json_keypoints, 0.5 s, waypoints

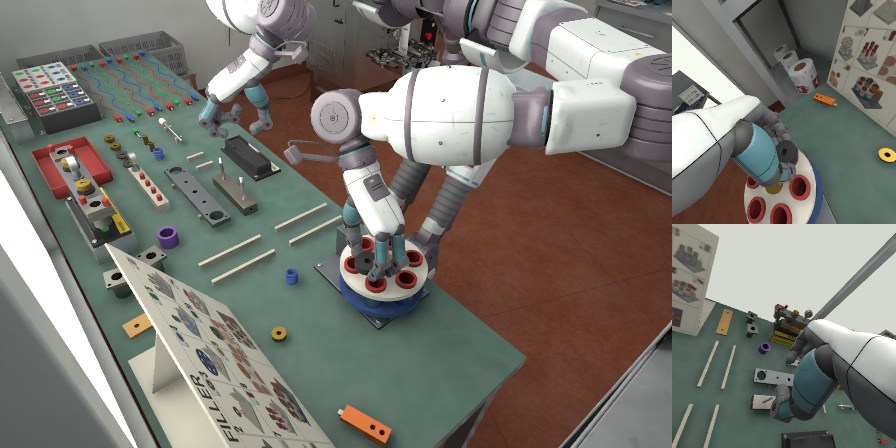R 659 0 224, 0 0 -100, 94 -33 0, 26, tips 24 26 134, 25 89 135, 9 54 93. L 623 375 143, 1 0 -100, 1 -100 0, 37, tips 21 -28 153, 34 -85 155, 9 -85 154. Base. Camera 1019 753 710, -48 -57 -67, -78 62 3
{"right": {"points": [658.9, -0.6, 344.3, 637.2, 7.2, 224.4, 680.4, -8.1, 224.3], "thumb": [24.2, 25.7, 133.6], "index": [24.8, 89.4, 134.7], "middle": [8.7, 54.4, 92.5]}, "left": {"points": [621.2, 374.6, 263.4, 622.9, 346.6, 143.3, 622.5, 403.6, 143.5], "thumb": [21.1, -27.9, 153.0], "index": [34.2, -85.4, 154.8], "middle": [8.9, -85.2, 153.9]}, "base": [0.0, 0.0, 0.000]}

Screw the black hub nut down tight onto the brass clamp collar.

{"right": {"points": [659.1, -0.4, 345.2, 637.5, 7.3, 225.2, 680.8, -8.1, 225.2], "thumb": [24.2, 26.1, 133.6], "index": [24.8, 90.1, 134.8], "middle": [8.7, 54.7, 92.3]}, "left": {"points": [562.8, 355.9, 264.3, 562.8, 334.8, 144.2, 562.4, 377.3, 144.3], "thumb": [23.0, -49.9, 147.5], "index": [31.8, -73.1, 151.5], "middle": [8.6, -76.4, 151.2]}, "base": [-0.1, 0.0, 0.000]}
